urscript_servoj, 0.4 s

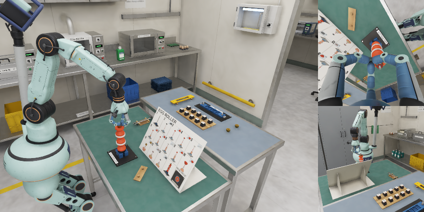R joints 41 9 110 7 54 -155, 318 -278 259, 1 -1 -100, -34 94 -1, 8, tips 0 -12 132, 10 6 132, -10 6 132. Torso joints 262. Base. Camera -50 -1179 902, 49 72 -48, 83 -56 1
servoj([0.7236, 0.1539, 1.9131, 0.1257, 0.9494, -2.7075])
rq_move(241)
set_thumb([0.000, -0.012, 0.132])
set_index([0.010, 0.006, 0.132])
set_middle([-0.010, 0.006, 0.132])
set_torso([0.262])
set_base([0.000, 0.000, 0.0000])

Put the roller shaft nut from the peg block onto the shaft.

servoj([0.5883, 0.0684, 1.9550, 0.0858, 0.9846, -2.8898])
rq_move(255)
set_thumb([0.000, -0.010, 0.130])
set_index([0.007, 0.003, 0.130])
set_middle([-0.007, 0.003, 0.130])
